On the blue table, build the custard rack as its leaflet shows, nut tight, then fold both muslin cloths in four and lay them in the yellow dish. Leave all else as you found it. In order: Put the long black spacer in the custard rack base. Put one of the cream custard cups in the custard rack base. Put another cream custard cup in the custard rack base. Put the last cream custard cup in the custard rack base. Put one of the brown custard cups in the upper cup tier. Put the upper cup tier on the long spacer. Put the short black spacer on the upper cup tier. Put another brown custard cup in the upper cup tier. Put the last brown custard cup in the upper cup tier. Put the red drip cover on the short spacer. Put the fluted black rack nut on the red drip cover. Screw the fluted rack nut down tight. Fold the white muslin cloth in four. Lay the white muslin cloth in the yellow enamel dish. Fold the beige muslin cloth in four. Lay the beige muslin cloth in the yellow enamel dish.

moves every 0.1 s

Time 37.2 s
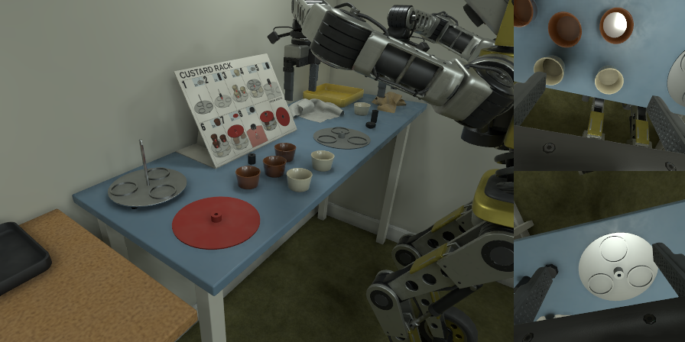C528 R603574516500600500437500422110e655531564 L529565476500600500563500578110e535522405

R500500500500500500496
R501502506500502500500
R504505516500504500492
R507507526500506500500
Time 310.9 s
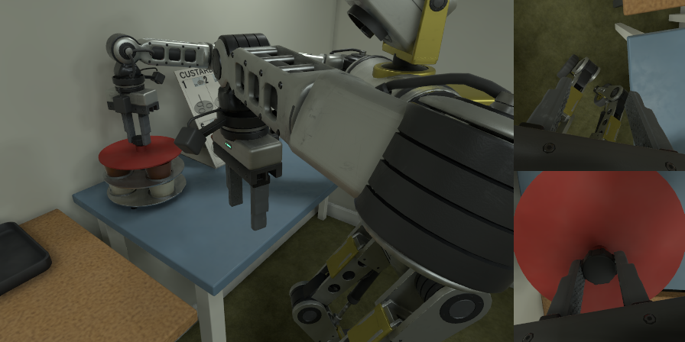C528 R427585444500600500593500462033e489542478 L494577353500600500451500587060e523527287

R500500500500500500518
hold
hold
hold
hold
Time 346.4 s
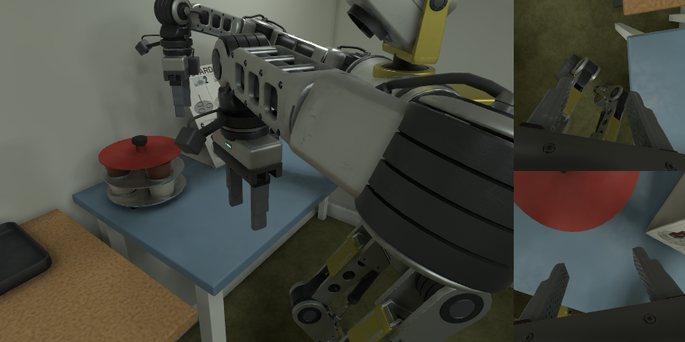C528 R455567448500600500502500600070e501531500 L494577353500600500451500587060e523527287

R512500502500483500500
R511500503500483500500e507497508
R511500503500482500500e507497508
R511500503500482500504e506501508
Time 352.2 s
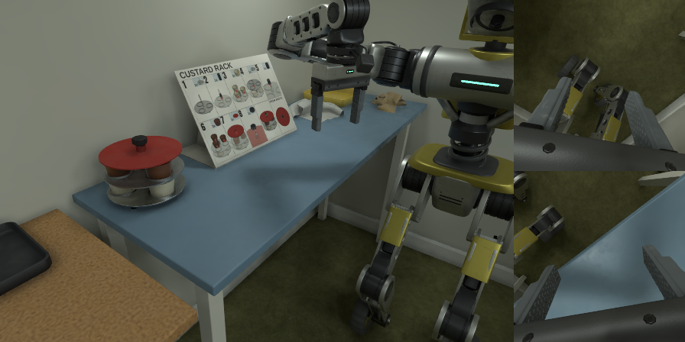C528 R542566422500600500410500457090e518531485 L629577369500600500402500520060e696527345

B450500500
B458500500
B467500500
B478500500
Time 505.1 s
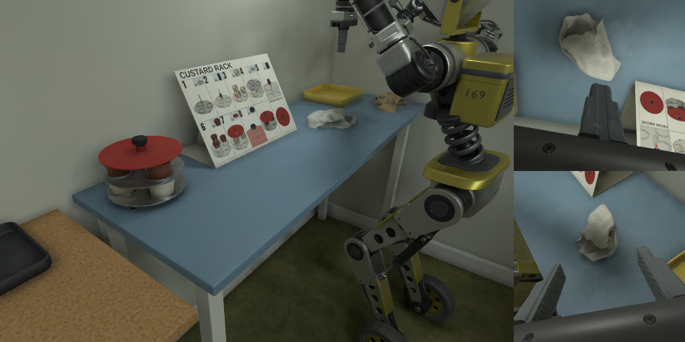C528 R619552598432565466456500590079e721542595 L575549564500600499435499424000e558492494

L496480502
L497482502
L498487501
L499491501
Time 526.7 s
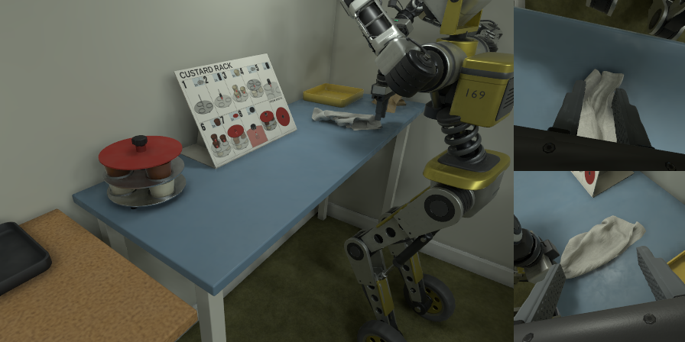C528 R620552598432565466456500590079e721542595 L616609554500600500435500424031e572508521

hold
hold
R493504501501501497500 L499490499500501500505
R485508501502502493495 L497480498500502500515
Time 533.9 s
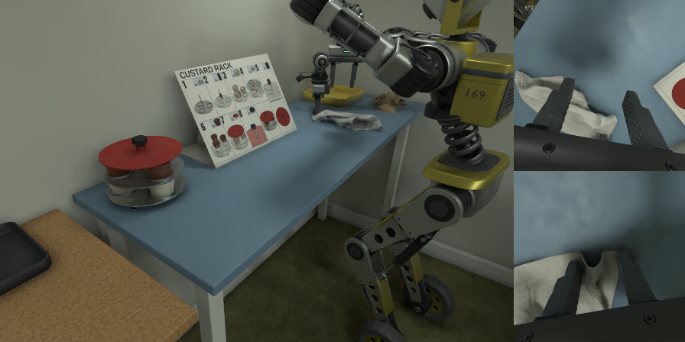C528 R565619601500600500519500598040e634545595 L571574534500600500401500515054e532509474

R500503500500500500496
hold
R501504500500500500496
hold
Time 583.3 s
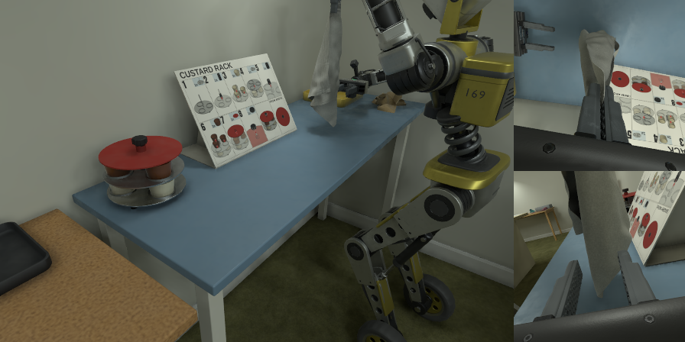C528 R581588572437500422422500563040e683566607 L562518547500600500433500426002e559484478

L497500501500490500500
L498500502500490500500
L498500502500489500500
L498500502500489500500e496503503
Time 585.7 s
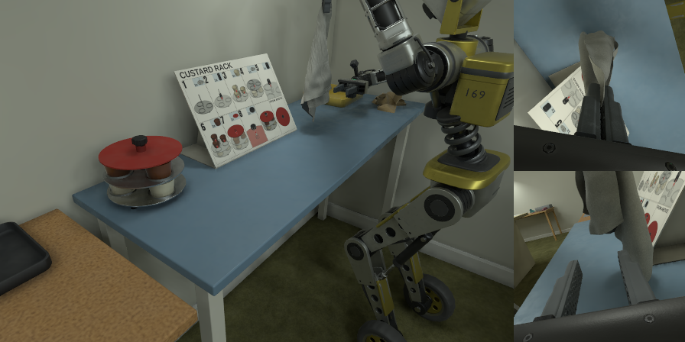C528 R581588572437500422422500563040e683566607 L556518552500600500520500402002e559486483

L497500502500490500500
R500500500 L498500502500490500500
L498500502500490500500
L498500501500490500500
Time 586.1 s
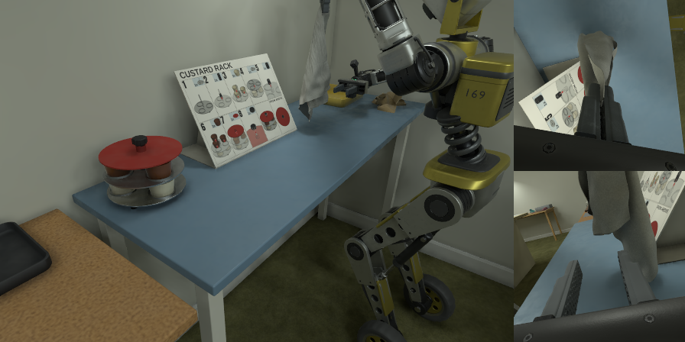C528 R581588572437500422422500563040e683566607 L555518552501600500535500406002e560486484

L498499501500492500500
L499499501500494500500
L499500501500496500500
hold
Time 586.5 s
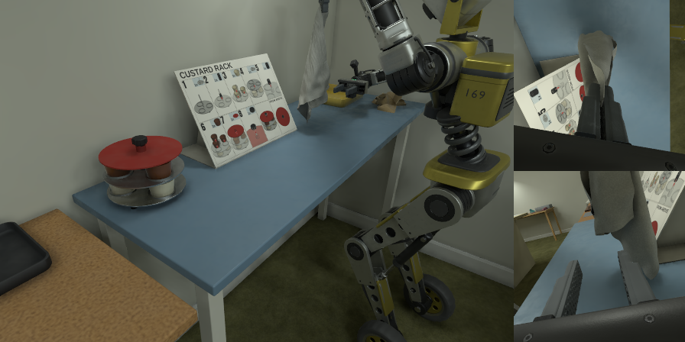C528 R581588572437500422422500563040e683566607 L554518553501600500544500410002e560486485

L500500500500499500500
hold
hold
hold
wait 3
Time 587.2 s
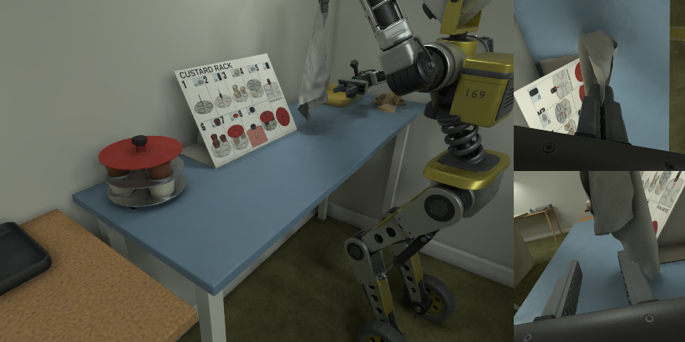C528 R581588572437500422422500563040e683566607 L554518553501600500544500410002e561486485

hold
hold
hold
hold
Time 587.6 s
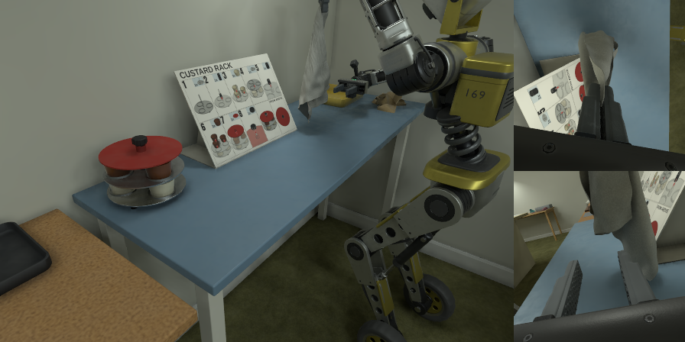C528 R581588572437500422422500563040e683566607 L554518553501600500544500410002e561486485

hold
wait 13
R500496496500501500500
R500492492499502501497
R499488490498503502500
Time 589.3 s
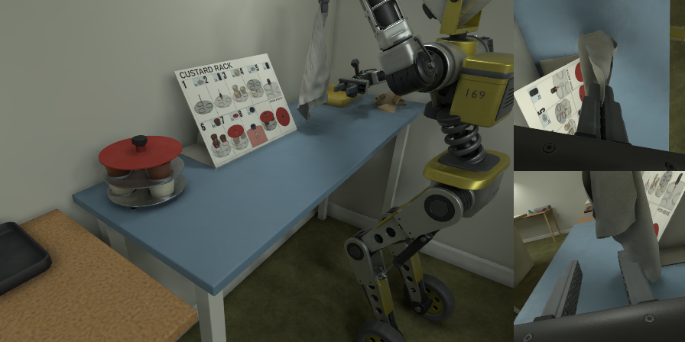C528 R581586571436499423423500564037e685565607 L554518553501600500544500410002e561486485

R499486488498504502500
R499485487498505502500
R499485487498505502500
R499485487498505502500
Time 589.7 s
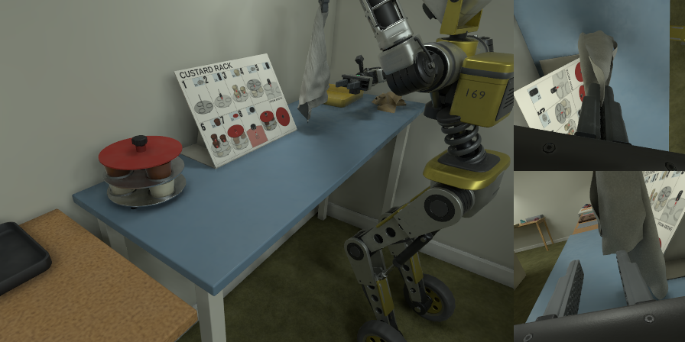C528 R580580565431495428428500569037e688566606 L554518553501600500544500410002e561486485

R499485487498505502497
R500487488498504502500
R500489490498503501500
R500492492499503501500
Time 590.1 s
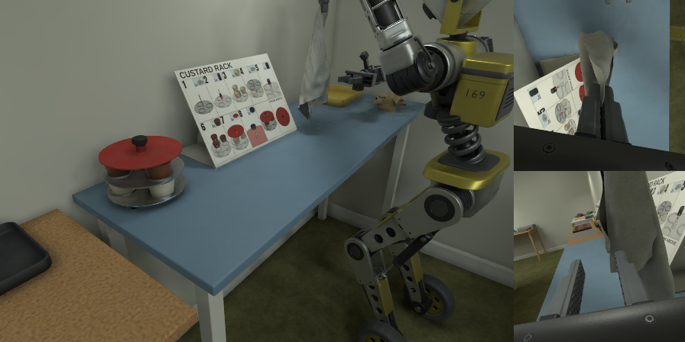C528 R580574560427491433432500574034e691567606 L554518553501600500544500410002e561486485

R500494495
R500497498
hold
hold
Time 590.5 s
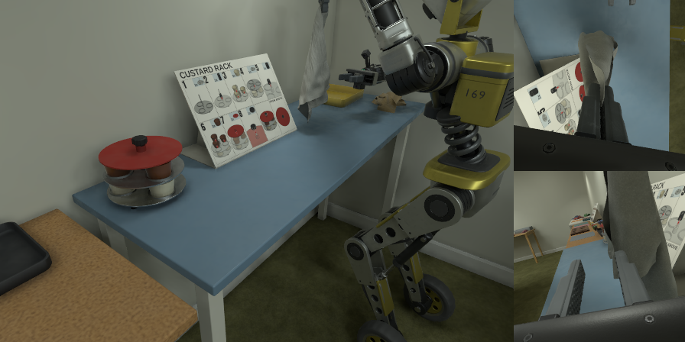C528 R580572558426490434434500575034e691567606 L554518553501600500544500410002e561486485

R497498497
R494496494500500499496
R491495492501500498500
R490494491502500498500
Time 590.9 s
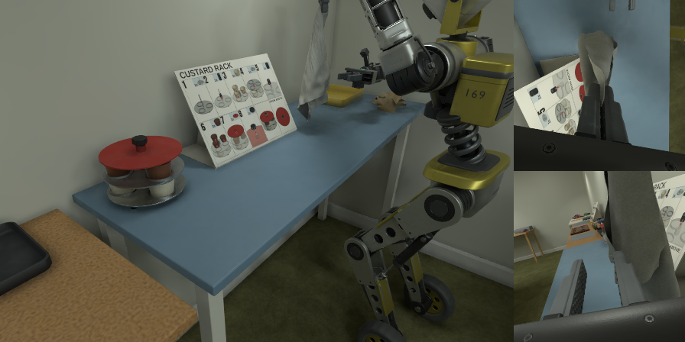C528 R577571556425492434434500575030e688566606 L554518553501600500544500410002e561486485

R490493491502501498500
R490493491502501498496
R489493491502500498500e486490503
R489494490502500498500e486489503
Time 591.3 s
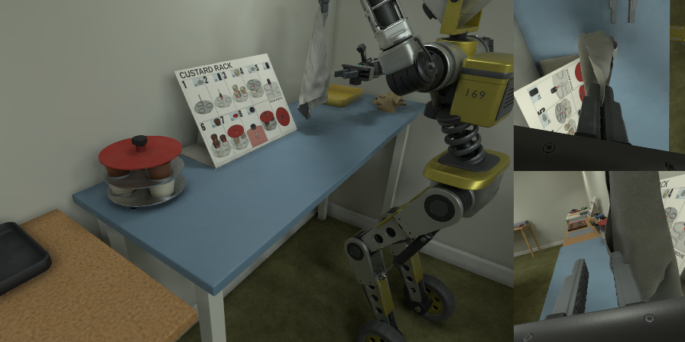C528 R573568552425496434434500575026e683563608 L554518553501600500544500410002e561485485

R491494492e488491502
R493495493501500499500
R494496495501500498500
R496497496501500499497
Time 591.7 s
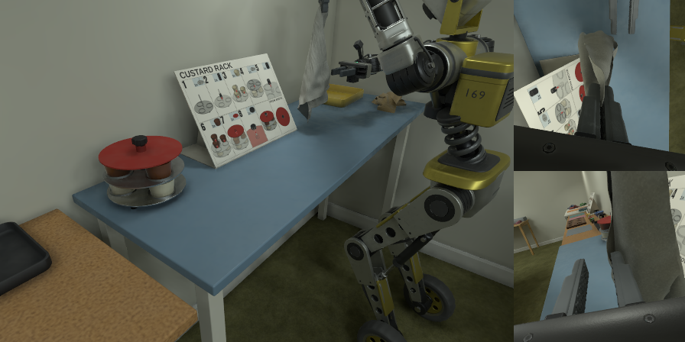C528 R569565549425499434434500575026e678559609 L554518553501600500544500410002e561486485

R498499498
hold
hold
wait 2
R498499499
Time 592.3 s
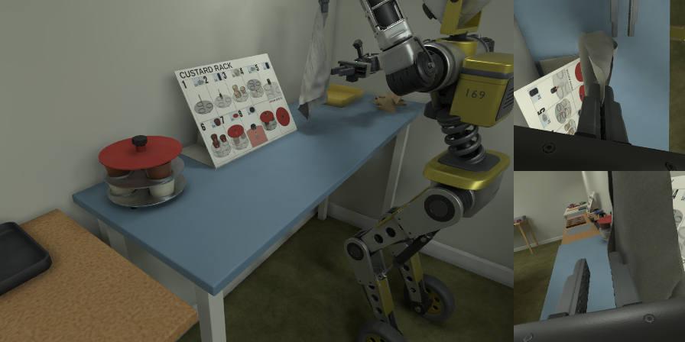C528 R568565549425499434434500575023e678558609 L554518553501600500544500410002e561486485

R496498498
R494498497500500499500
R494498495
R494499494
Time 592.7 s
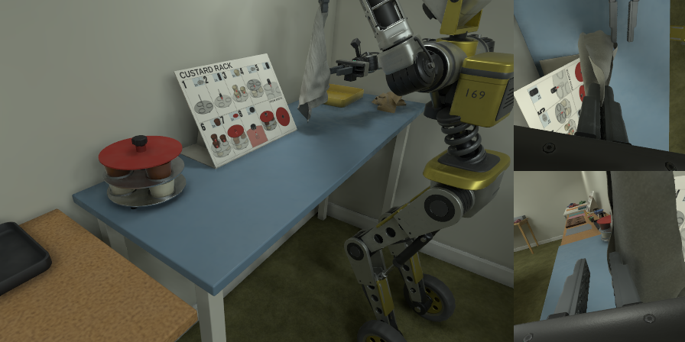C528 R566564547425500434434501575023e675558609 L554518553501600500544500410002e561486485

R494499494
R494500494
R494500494
R494501493
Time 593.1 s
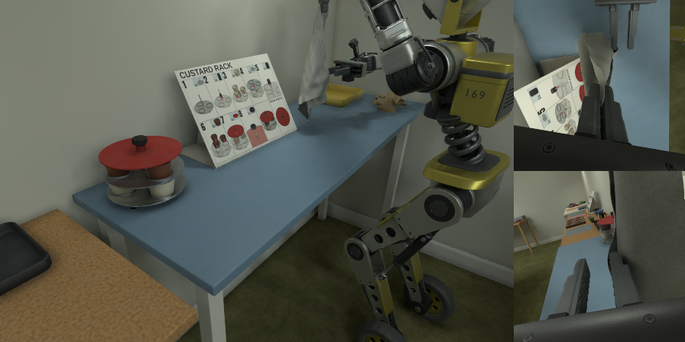C528 R563564544425500434434500575023e671558608 L554518553501600500544500410002e561486485

R495502493
R496503494
R497503495
R498502497
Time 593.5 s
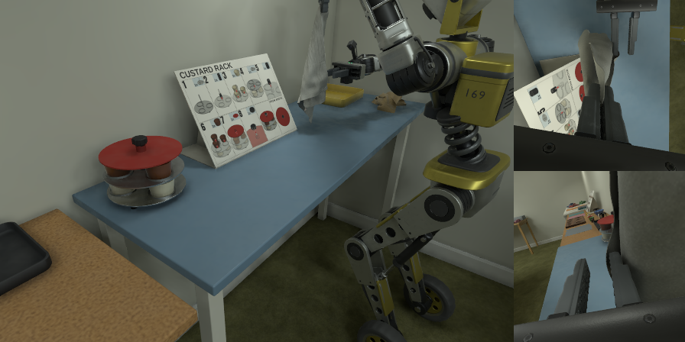C528 R561565542425500434434501575023e668560608 L554518553501600500544500410002e561486485

R499501498
R499501498
hold
R500500500
hold
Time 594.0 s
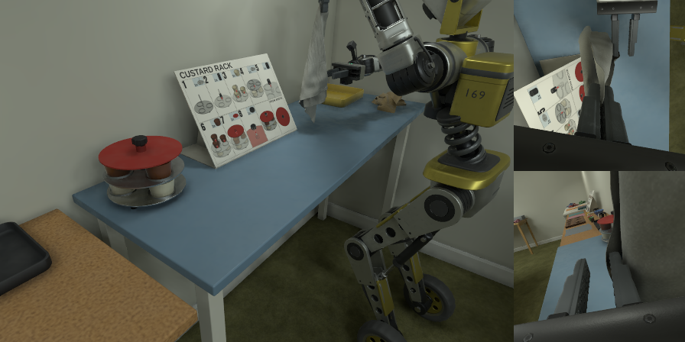C528 R561566541425500434434500575023e668560608 L554518553501600500544500410002e561486485

hold
hold
hold
hold
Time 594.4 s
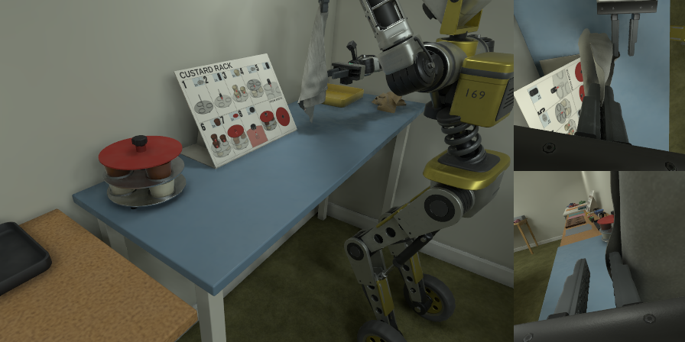C528 R561566541425500434434500575023e668560608 L554518553501600500544500410002e561486485

hold
hold
hold
hold
R500501498
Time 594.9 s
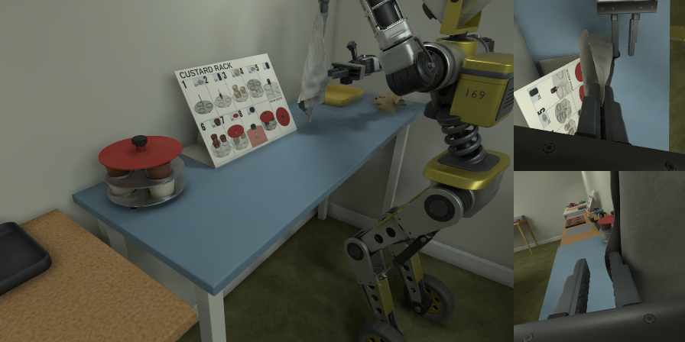C528 R561566541425500434434500575023e668560608 L554518553501600500544500410002e561486485

R499503497
R499504495
R499505495
R499506495
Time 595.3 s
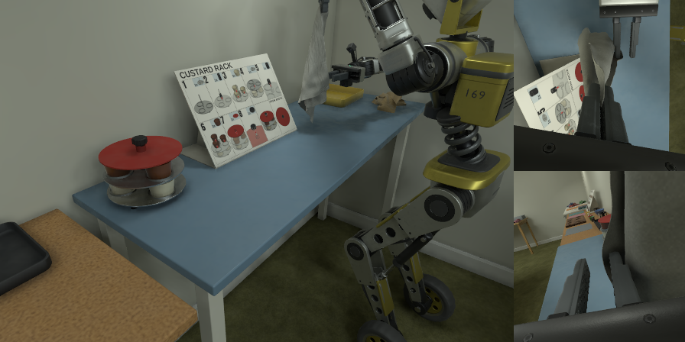C528 R561568539425500434434500575023e667562607 L554518553501600500544500410002e561486485

R499507496501500500500
R499507497
R500508497
R500508498
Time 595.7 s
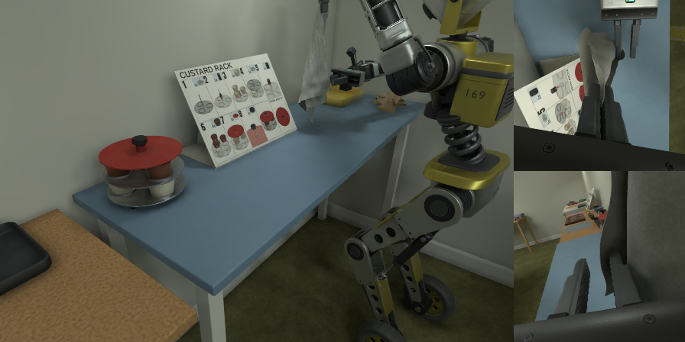C528 R560571538425501434434500575023e666564606 L554518553501600500544500410002e561486485

R500508499
R500507499
R500506499
R500505500
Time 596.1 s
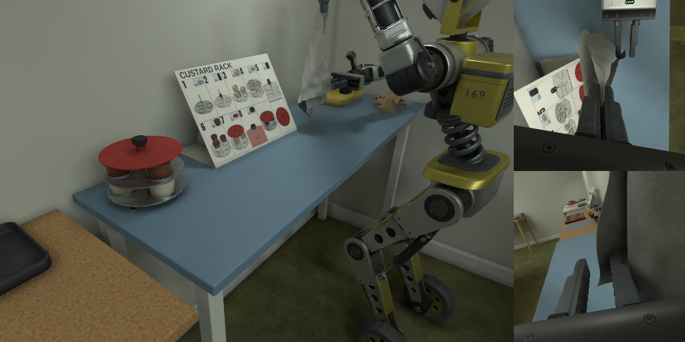C528 R560574537425500434434500575023e666567606 L554518553501600500544500410002e561486485

R500503500
hold
hold
R499500501500501500500
R498500503500503500500
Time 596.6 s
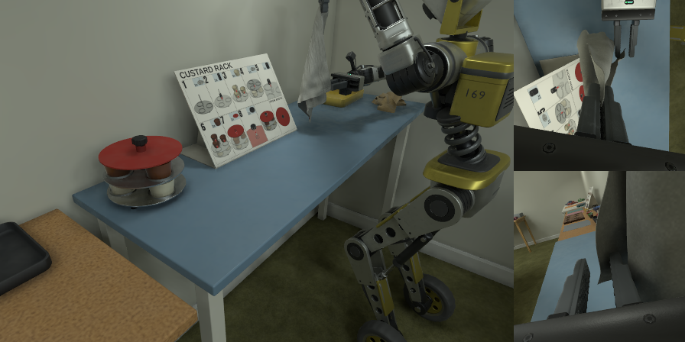C528 R560574537424500435435500576023e666568606 L554518553501600500544500410002e561486485

R496500504499505500500
R495500505499506500500
R496499505500505500500
R496499505500505500500
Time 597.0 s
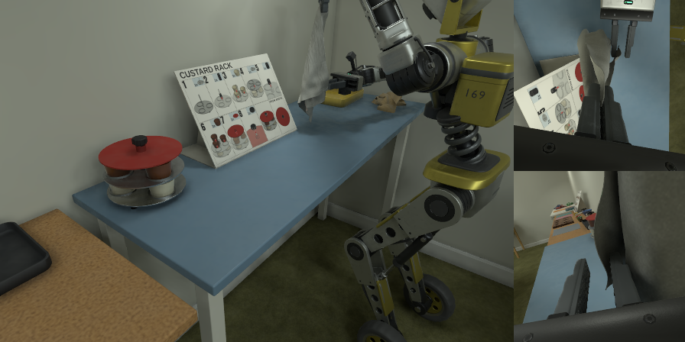C528 R558574540419500441441500581023e667570605 L554518553501600500544500410002e561486485

R496500506500504500500
R497500505500503500500
R498500504
R499500502500501501500
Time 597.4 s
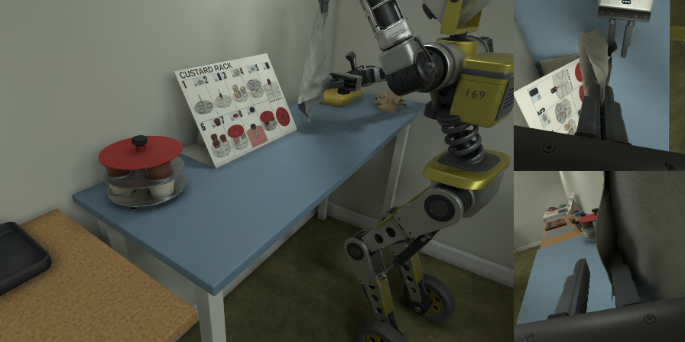C528 R557574542417500445445500583023e667571605 L554518553501600500544500410002e561486485

R499500502
hold
hold
hold
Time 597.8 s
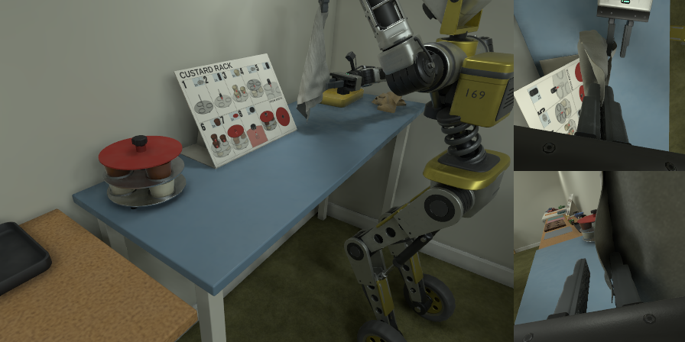C528 R557574542416499445445500584023e667572605 L554518553501600500544500410002e561486485

hold
hold
hold
hold
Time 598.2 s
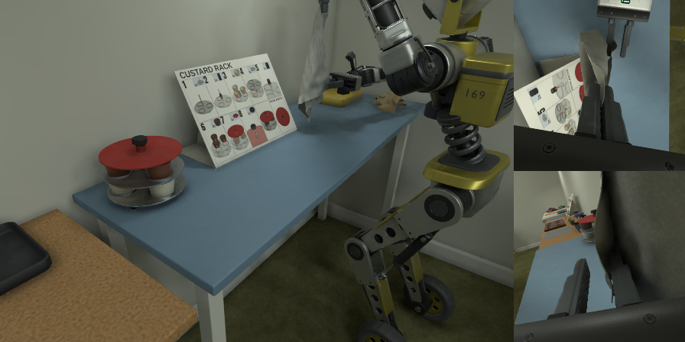C528 R557574542416499445445500584023e667572605 L554518553501600500544500410002e561486485

hold
hold
hold
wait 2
R500500500500500500477
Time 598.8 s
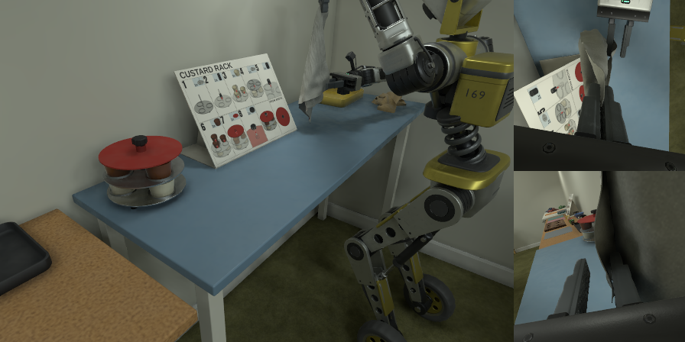C528 R557574542416499445445500584023e667572605 L554518553501600500544500410002e561486485

hold
hold
hold
hold
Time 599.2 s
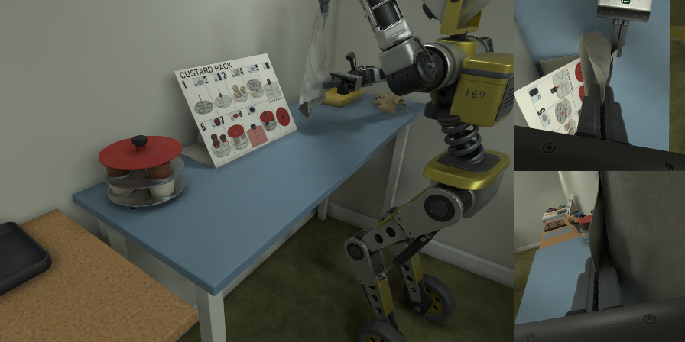C528 R557574542416499445445500584002e667572605 L554518553501600500544500410002e561486485

hold
hold
hold
R502498502501499498500 L500501500500503500500
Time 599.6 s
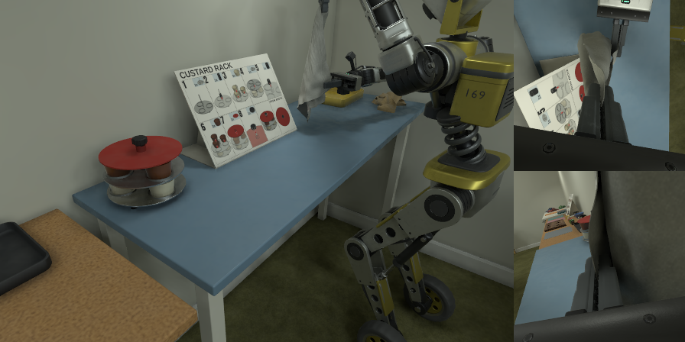C528 R557574542417500445445500583002e667572605 L554518553501600500544500410002e561486485

R505496505502499497500 L500501500500508500500
R508494507503498496500 L500501500500511500500
R510494509503497496500 L500501500500513500500
R510493509503497495500 L500502500500514500500
